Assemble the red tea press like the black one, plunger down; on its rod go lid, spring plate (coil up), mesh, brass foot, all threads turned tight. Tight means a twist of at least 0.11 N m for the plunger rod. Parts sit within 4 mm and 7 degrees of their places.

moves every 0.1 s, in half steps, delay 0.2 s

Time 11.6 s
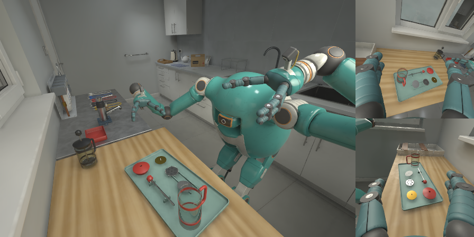C527 R462581427541528414412489454126t500425646i512574647m488574647e476619512 L539537350408532479471479594126t500575645i512426647m488426647e636562320

hold
R500494500e498492505 L500494500
R500480500e499472516 L503482501e495488498
R501464502498500501500e501452522 L504466503498500501500e495474498
R501452502499500503500e501440522 L504452503e498460501
R503442501e498434517 L504442503499500503500e502448504
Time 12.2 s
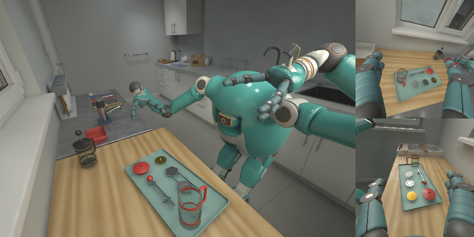C527 R462576427541528413412489454126t500425646i512574647m488574647e475613515 L539532350408532479472479594126t500575645i512426647m488426647e635559320

R503442501e500434513 L503442501e506448506
R500450500498500501500e506440511 L503450501e508450507
R500458500e511448508 L503458501e510456506
R501456502e510446506 L503456501e511454508
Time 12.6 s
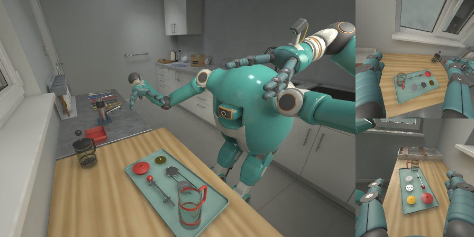C527 R462564427541528413412488454126t500425646i512574647m488574647e476599518 L540520351407531479472480594126t500575645i512426647m488426647e636548321

R501458502e512446505 L502458499e515454510
R500456500e512444505 L500458500e517452511
R500462500e514446506 L500462500e518452513
R500470500e518448504 L498468496e521454514
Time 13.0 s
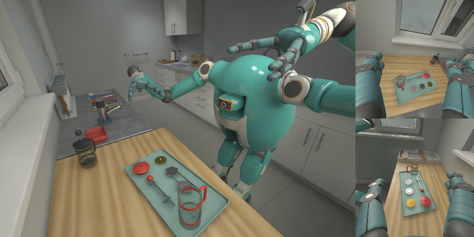C527 R463554427541528413412487454126t500425646i512574647m488574647e478587519 L540511351407531479472480594126t500575645i512426647m488426647e639537323

R497484499502500499500e524454503 L495482496501498497500e525460516
R496500497503500496500e521470500 L492498493e517474511
R496512497 L491508496501500497500e507490505
R496514497 L494510497e497502499
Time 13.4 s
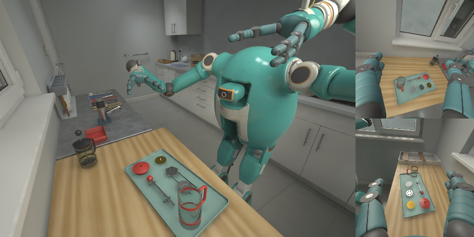C527 R462549427542528413412488454126t500425646i512574647m488574647e482577519 L540506350408531478471480594126t500575645i512426647m488426647e644529326

hold
hold
hold
hold
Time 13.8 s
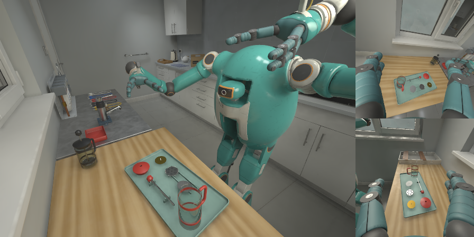C527 R462552427542528414412489454126t500425646i512574647m488574647e482578519 L539508350408533479471479594126t500575645i512426647m488426647e643529326

R496498497501504502500
R491500496500506504500
R483500493498510510500
R477500490496512514500
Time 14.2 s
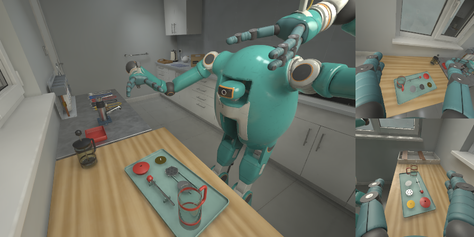C527 R461552426540529413411488456126t500425646i512574647m488574647e482578519 L539508350408533479471479594126t500575645i512426647m488426647e643529326

R469498489496516518500e498494513
R462498488496520522500e498492517
R456498489495522525500e499492516
R451492488494524531500e501494515
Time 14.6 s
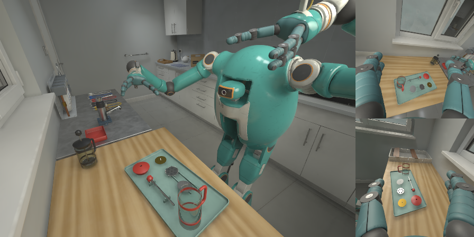C527 R454552424525531408409476467126t500425646i512574647m488574647e482577521 L539508350408533479471479594126t500575645i512426647m488426647e643530326

R445490491493528538500e502494517
R442486492491528543500e503494519
R440476498490528550500e501492520
R438468503491530555500e501490520
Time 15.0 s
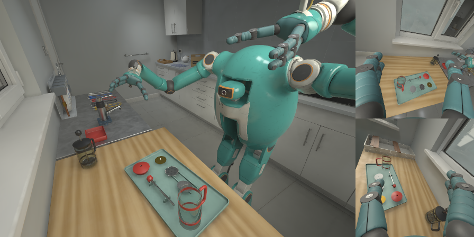C527 R442550421499529404414450486126t500425646i512574647m488574647e482576525 L539507350408532479471480594126t500575645i512426647m488426647e643529326

R442458506491528559500e502490521
R450442508490526566500e501486522
R461436512491526573500e501488524
R476424515489524578500e504488525
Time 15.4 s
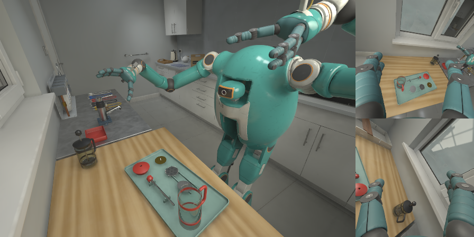C527 R429541422470515406443418505126t500425646i512574647m488574647e483573529 L539507350408532479471480594126t500575645i512426647m488426647e643529326

R495414516489520583500e504486525
R516410514490516589500e504486525
R541412512490512593500e504486525
R568412509490508596500e504484525
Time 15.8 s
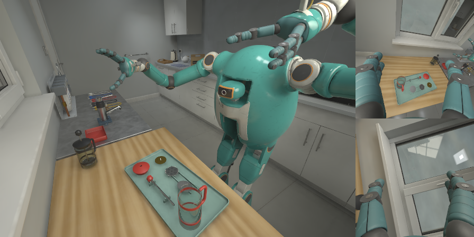C527 R427523426456484412502401517126t500425646i512574647m488574647e483570534 L539507350408532479471480594126t500575645i512426647m488426647e643529326

R594420507491502598500
R620436504492496601500
R642456504492492604500
R659482506492486604500
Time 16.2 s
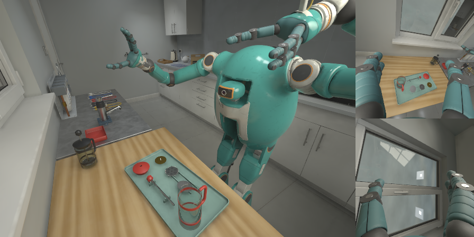C527 R447505428478452415568430522126t500425646i512574647m488574647e484566540 L539507350408532479471480594126t500575645i512426647m488426647e643529326

R667502509493480603500e505476522
R651516511497476597500e499472514
R610518507504478584500e488462502
R568518500512482573500e479454495
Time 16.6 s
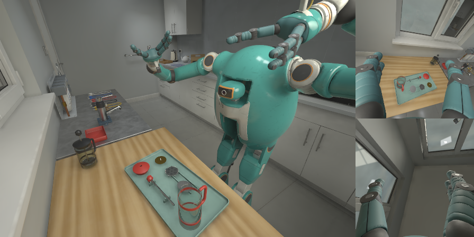C527 R482504429527450418594494534126t500425646i512574647m488574647e485561544 L539507350408532479471480594126t500575645i512426647m488426647e643529326

R546522496519484567500e478450489
R531534495526488563500e480450488
R516546496532492560500e483450489
R496554497535498558500e485452490
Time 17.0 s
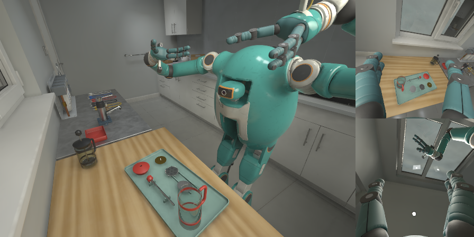C527 R495512429556487418579538548126t500425646i512574647m488574647e481552543 L539507350408532479471480594126t500575645i512426647m488426647e643529326

R477550503537504557500e489452492
R458550506539512552500e493454495
R443546512540518546500e494456497
R432536518539522545500e495458496
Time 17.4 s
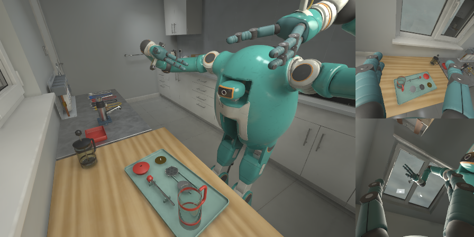C527 R490523429551527418565551557126t500425646i512574647m488574647e479542541 L539507350408532479471480594126t500575645i512426647m488426647e643529326

R424526522538526541500e496460497
R423516529534528539500e499460498
R432520534535528536500e500466500
R453522536538522537500e501466497
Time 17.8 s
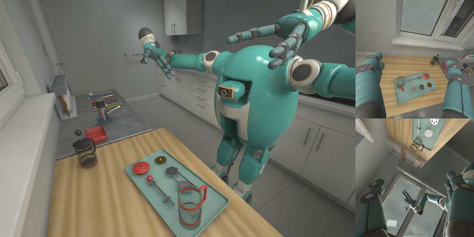C527 R474530434523561424560553560126t500425646i512574647m488574647e478534540 L539508350408533479471479594126t500575645i512426647m488426647e643530326

R483536536539514536500e500472496
R504542537541508535500e500476496
R510542536537506532500e500482496
R509528534531506529500e500482496
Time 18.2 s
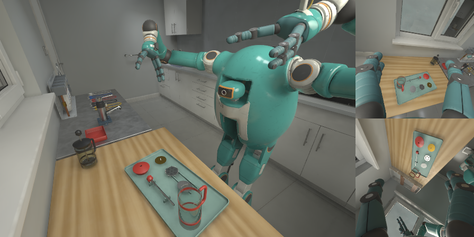C527 R467538443496582443553550568126t500425646i512574647m488574647e478528540 L539508350408533479471480594126t500575645i512426647m488426647e643529326

R505524531527506524500e500486496
R501518527523504522500e498490496
R499508523517504520500
R499510516513504516500
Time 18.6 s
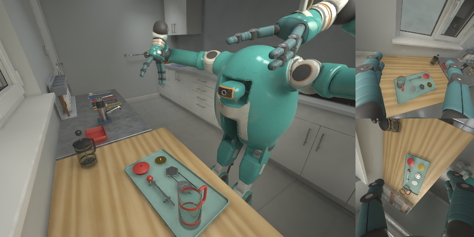C527 R468543450477589461547545576126t500425646i512574647m488574647e478525540 L539507350408532479471480594126t500575645i512426647m488426647e643529326

R499504512508504511500
R500502509506502506500
hold
hold
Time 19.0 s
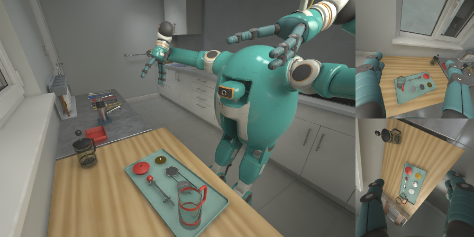C527 R467544453468589468545544578126t500425646i512574647m488574647e478523539 L539507350408532479471480594126t500575645i512426647m488426647e643529326

hold
B501502500
B504507498
R499500498 B508514497
B513521495
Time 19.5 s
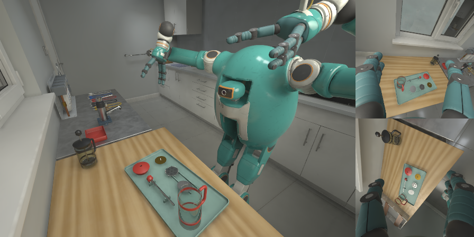C527 R468544453468589468545544578126t500425646i512574647m488574647e478523538 L539507350408532479471480594126t500575645i512426647m488426647e643529325

B516527494
B518531493
B519533493
B520533492
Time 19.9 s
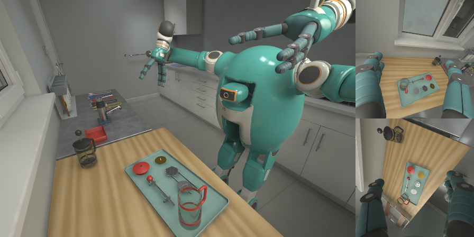C527 R468544442467589469546544577126t500425646i512574647m488574647e481523528 L537507337407532480473480594126t500575645i512426647m488426647e642529311

B520533492
B518531493
B516527494
B513522495
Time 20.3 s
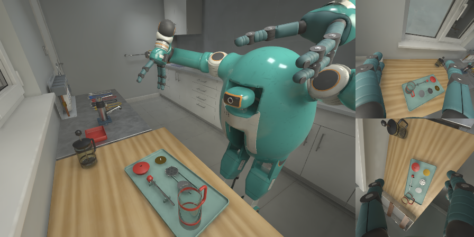C527 R468544428467589470548544576126t500425646i512574647m488574647e483523514 L535507322407532483475479595126t500575645i512426647m488426647e639529294

B509515496
B505508498
L500498504500500500500
L500498504
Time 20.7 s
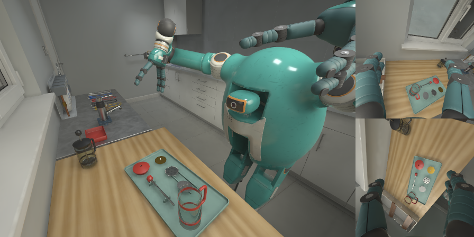C527 R468544421466589470549544576126t500425646i512574647m488574647e484523507 L534507314407532484476479595126t500575645i512426647m488426647e637529285

hold
hold
hold
hold
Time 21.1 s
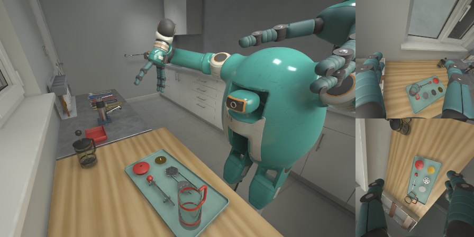C527 R468544421466589470549544576126t500425646i512574647m488574647e484523507 L534507315407532484476479595126t500575645i512426647m488426647e637529285

hold
hold
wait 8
R501502497504494500500t500503500i500497500m500497500
R503504494509484500500t500512500i500488500m500488500
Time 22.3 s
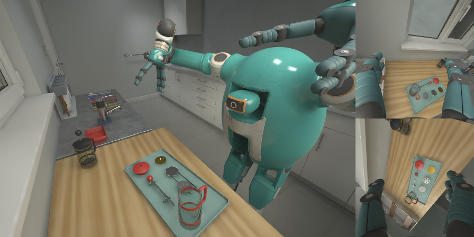C527 R468544421466589470549544576126t500425646i512574647m488574647e484523507 L534507314407532484476479595126t500575645i512426647m488426647e637529285

R508512485514474501500
R514522475519466501500t500510499i500489499m500489499
R524540456523456501500t500507499i500489499m500489499e470510443
R535556438523452501500t500506500i500489500m500489500e468508431
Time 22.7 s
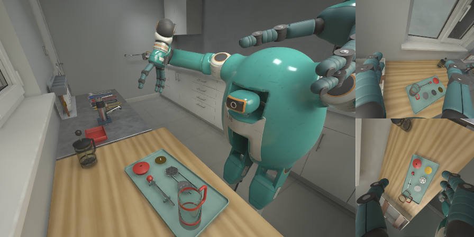C527 R470547418471592474534536587107t500437646i512561647m488561647e480525501 L534507314407532484476479595126t500575645i512426647m488426647e637529285

R542566430522454499500t500506500i500488500m500488500e467520416
R545570427520456499500t500506500i500487497m500487497e470528409
R545574427517458498500t500508500i500488493m500488493e477518415
R543574427515462499500t500508500i500491492m500491492e485518415
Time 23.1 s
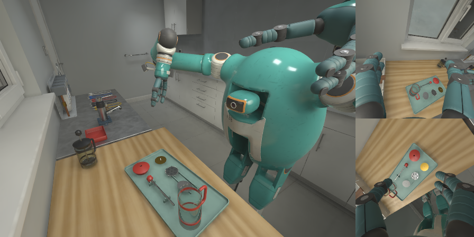C527 R479560404479596481502520598084t500445645i512546646m488546646e474529484 L534507314407532484476479595126t500575645i512426647m488426647e637529285

R541574428514464497500t500509498i500495493m500495493e491530414
R542576430513462495500t500509495e495540414
R541582433512462496500t500510491
R540584434512464496500t500507497i500498499m500498499
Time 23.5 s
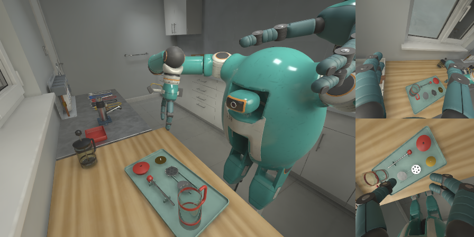C527 R488577389485598487474509596063t500456644i512536637m488536637e471534465 L534507314407532484476479595126t500575645i512426647m488426647e638529285

R538582435511462494500t500505503i500494498m500494498
R536586440511460494500t500499500i500500499m500500499
R533590446511458494500t500501497i500501500m500501500
R528590454510456493500t500505496i500498500m500498500
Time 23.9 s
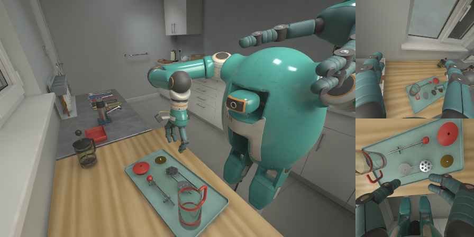C527 R496595375492599493448502585053t500463641i512533635m488533635e473545449 L534507314407532484476479595126t500575645i512426647m488426647e637529285

R522584464509458491500t500500495i500502500m500502500
R513572477507464492500t500499497
R505556488504474495500
R503542496503486496500
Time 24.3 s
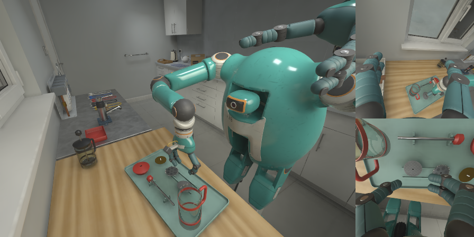C527 R501613367499600499425500566054t500464635i512535636m488535636e477553439 L534507314407532484476479595126t500575645i512426647m488426647e637529285

R502522499
R500506500500498500500
R500500500
hold
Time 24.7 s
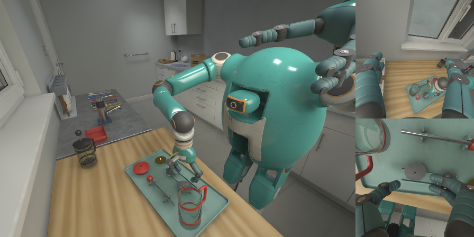C527 R502618367500600500421500561056t500463635i512536635m488536635e479556438 L534507314407532484476479595126t500575645i512426647m488426647e637529285

hold
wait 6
R500506500496500505500
R501514502491500509500
R504524503488500515500
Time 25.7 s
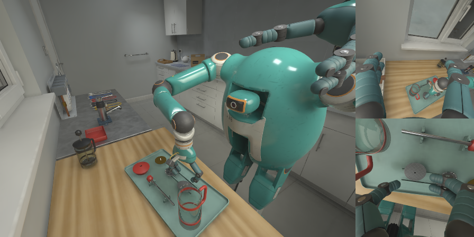C527 R501619367499600499421500561056t500463635i512536635m488536635e478556438 L534507314407532484476479595126t500575645i512426647m488426647e637529285

R505530504483500520500
R505534504482500521500
R504532503483500518500
R503528501489500513500
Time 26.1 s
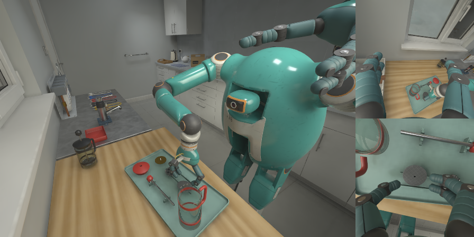C527 R502625367486598488421496561056t500463635i512536635m488536635e478559442 L534507314407532484476479595126t500575645i512426647m488426647e637529285

R500522500495500507500
R498520496
R496518497
R497512499
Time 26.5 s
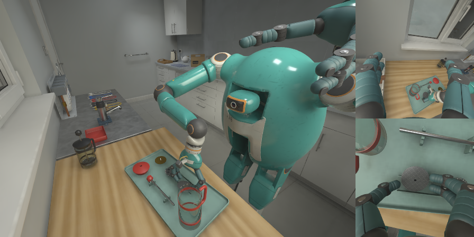C527 R502630367480596483421494561056t500463635i512536635m488536635e479563443 L534507314407532484476479595126t500575645i512426647m488426647e637529285

Rt500502497i500496496m500496496
R499502498t500503498i500498500m500498500
R499502498t500506498i500495499m500495499
Rt500508498i500494499m500494499
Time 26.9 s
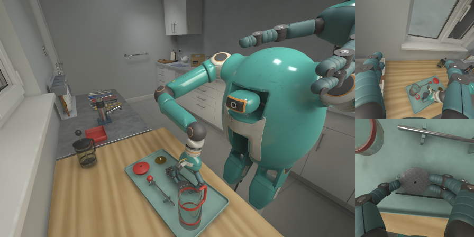C527 R501632367480596483421494561051t500465633i512533633m488534633e480563443 L534507314407532484476479595126t500575645i512426647m488426647e637529285

Rt500504499i500497499m500497499
Rt500502500m500498500
Rt500503499i500498499m500497499
Rt500504499i500497499m500496499
R499494498t500505498i500496498
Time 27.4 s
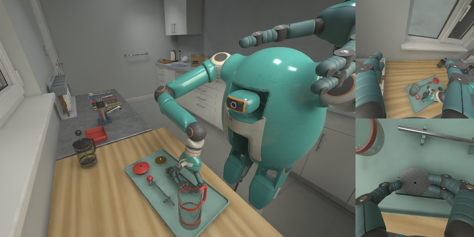C527 R501631367480596483421494561049t500466633i512532634m488533634e480563443 L534507314407532484476479595126t500575645i512426647m488426647e637529285

R496486497m500495498
R496480497499504498500t500506498i500495498
R496482502499508498500
R493482508499516494500i500496498
R491482516500526491500
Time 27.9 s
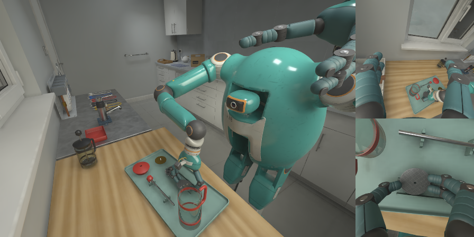C527 R501629366480596483422495563049t500466633i512532633m488533633e479562443 L534507314407532484476479595126t500575645i512426647m488426647e637529285

R485482531501532488500t500505498
R479482541501534488500
R470484554501534488500i500497499m500496499
R467488562502534487500
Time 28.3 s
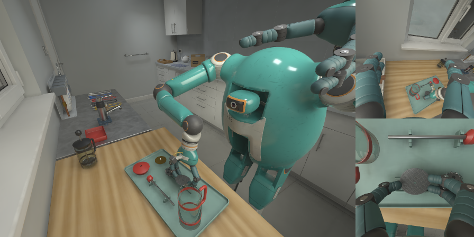C527 R498625371484598486436500577049t500466632i512532633m488533633e477561449 L534507314407532484476479595126t500575645i512426647m488426647e637529285

R465490566502534487500
R464490569503536489500t500504498
R462492570504536491500
R465496566504534491500
